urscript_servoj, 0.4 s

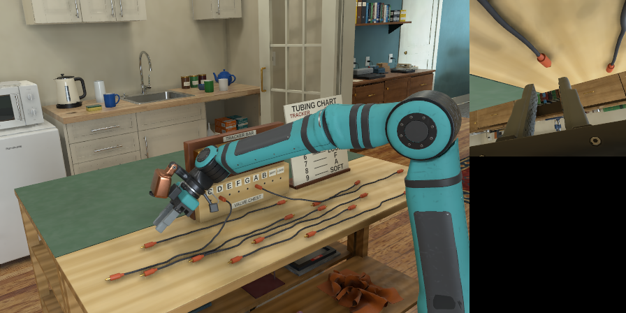R joints 43 6 106 53 50 -85, 689 -400 61, 72 16 -67, -22 98 0, 26. Base. Camera 610 638 568, -13 -95 -30, -99 14 -4
servoj([0.7517, 0.1087, 1.8446, 0.9252, 0.8762, -1.4803])
rq_move(194)
set_base([0.000, 0.000, 0.0000])

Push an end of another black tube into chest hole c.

servoj([0.7236, 0.1610, 1.8504, 0.9642, 0.8452, -1.5420])
rq_move(187)
set_base([0.000, 0.000, -0.0001])
